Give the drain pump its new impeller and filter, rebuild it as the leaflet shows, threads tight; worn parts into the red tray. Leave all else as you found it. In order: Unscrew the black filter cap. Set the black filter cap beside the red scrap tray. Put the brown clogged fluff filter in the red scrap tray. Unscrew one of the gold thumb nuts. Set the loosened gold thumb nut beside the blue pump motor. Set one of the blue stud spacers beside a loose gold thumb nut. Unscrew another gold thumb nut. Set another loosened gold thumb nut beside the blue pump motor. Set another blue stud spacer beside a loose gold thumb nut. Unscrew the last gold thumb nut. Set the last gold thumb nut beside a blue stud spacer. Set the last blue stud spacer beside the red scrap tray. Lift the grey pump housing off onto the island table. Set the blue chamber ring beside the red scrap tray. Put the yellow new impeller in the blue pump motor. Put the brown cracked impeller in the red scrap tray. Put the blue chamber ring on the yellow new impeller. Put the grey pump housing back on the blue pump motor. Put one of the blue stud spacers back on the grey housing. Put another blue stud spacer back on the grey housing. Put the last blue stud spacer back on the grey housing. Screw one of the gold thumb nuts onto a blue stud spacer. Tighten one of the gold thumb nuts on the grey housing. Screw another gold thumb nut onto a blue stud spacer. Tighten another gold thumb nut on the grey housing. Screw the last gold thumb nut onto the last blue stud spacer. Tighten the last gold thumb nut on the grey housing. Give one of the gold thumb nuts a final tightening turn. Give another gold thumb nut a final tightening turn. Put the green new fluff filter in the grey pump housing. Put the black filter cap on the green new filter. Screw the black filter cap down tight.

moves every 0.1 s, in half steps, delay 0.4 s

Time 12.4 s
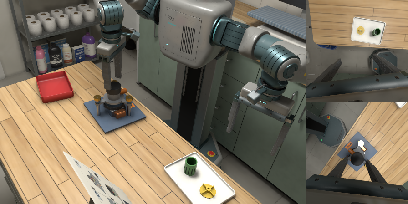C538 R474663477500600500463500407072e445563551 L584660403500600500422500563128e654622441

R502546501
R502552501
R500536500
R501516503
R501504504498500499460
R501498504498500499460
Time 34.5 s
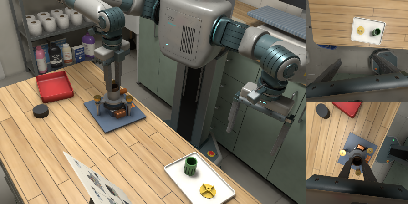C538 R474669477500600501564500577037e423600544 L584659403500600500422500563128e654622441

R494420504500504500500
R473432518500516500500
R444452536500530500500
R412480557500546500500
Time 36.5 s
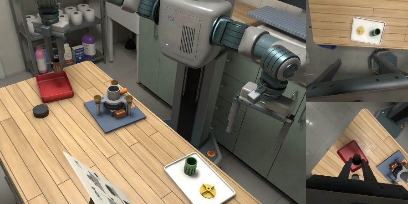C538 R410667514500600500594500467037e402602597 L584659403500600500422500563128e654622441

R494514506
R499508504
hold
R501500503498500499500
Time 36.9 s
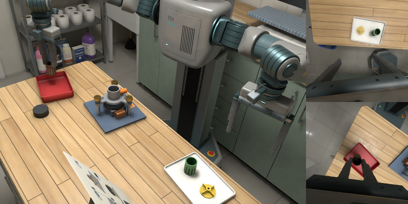C538 R402673519500600500588500452037e400607604 L584659403500600500422500563128e654622441

hold
hold
hold
hold
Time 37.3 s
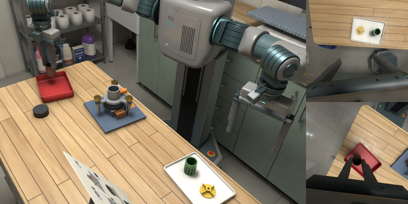C538 R402675519499600501587501451037e400607604 L584659403500600500422500563128e654622441

hold
R502498501
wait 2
R500512500
R501526498
R501538498
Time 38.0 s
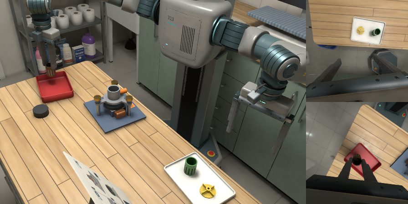C538 R402675519500600500587500451037e400607604 L584659403500600500422500563128e654622441

R500542500
R499542502
R499540502
R501532503
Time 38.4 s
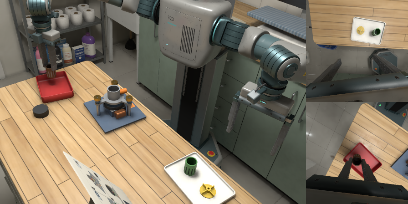C538 R402677519500600500587500451037e400608604 L584659403500600500422500563128e654622441

R501524503
R499512502
hold
hold
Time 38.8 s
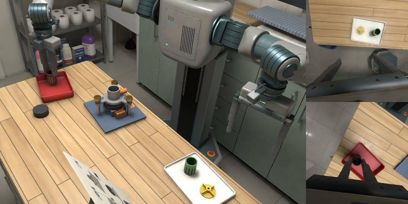C538 R402684518500600500587500451037e399611603 L584659403500600500422500563128e654622441

hold
hold
R499500502500500500515
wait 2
R501498503
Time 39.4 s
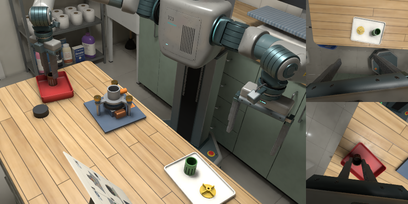C538 R402687518500600500587500451037e399613603 L584659403500600500422500563128e654622441

R501488503
R503468503500502500500
R520448492500512500500
R551432473500530500500e511458466
R585430452500546500486e518444441
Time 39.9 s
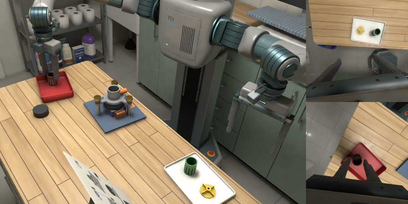C538 R402687518500600500587500451052e399613603 L584659403500600500422500563128e654622441

R613436439500556500500e525438420
R629448429500560500500
R637458425500562500500
R639466424500564500500
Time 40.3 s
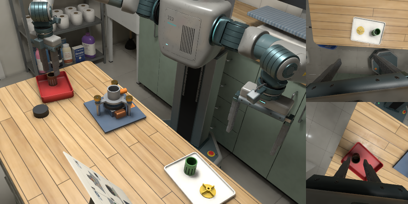C538 R404681517500600500584500446052e399610602 L584659403500600500422500563128e654622441

R641470425498564499500e550446388
R641474425499564497500e557448386
R641476425499564497500e565448387
R641480425499564497500
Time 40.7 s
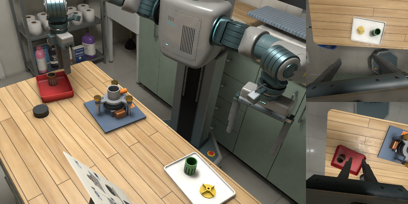C538 R424671506500600500562500422038e404600588 L584660403500600500422500563128e654622441

R640484422498564499500
R640488422498564499500
R640492422498564499500
R631496430498560499500
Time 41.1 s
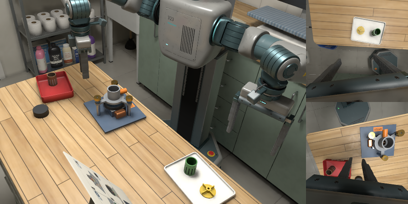C538 R447667493500600500531500405038e413590570 L584659403500600500422500563128e654622441

R615502439498552499500
R592506452498540499500
R566510467499528497500
R540512480499518497500
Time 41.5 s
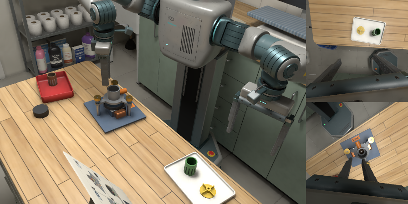C538 R470665480500600500495500400038e427583552 L584660403500600500422500563128e654622441

R522512490
R509510497
hold
hold
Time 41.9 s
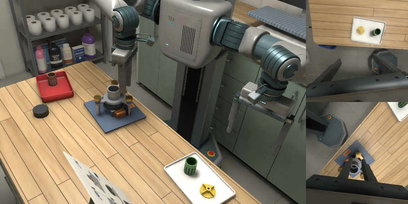C538 R487666470499600500469500405038e439580539 L584660403500600500422500563128e654622441

hold
hold
hold
hold
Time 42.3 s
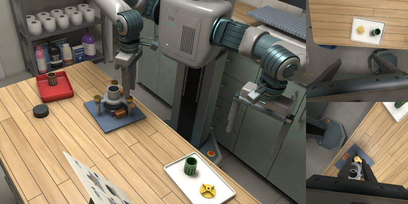C538 R489668469500600500465500406038e441581537 L584659403500600500422500563128e654622441

hold
R501512504
R501528504
R499540504
R499542504e503516486
R499534504e504512487
R501522504e503508491
R501510504
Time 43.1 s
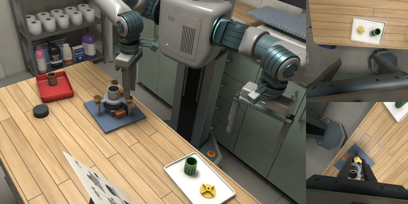C538 R490669469500600500466500406038e441582537 L584659403500600500422500563128e654622441

R499504502500500500462
hold
R499498504
hold
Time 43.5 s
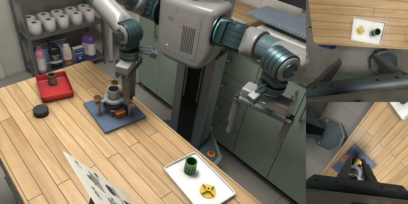C538 R489676469500600500466500406038e441584535 L584659403500600500422500563128e654622441

R499498504500492500500
R499498504500454500500
R499498504500408500500
R499498504500372500500
R499498502500356500500
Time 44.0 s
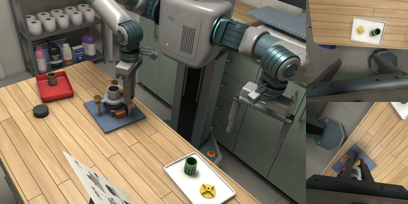C538 R489676469500600500466500406026e441584535 L584659403500600500422500563128e654622441

R499498502500352500500
R499498502500352500500
R499498502500352500500
R499498502500352500500
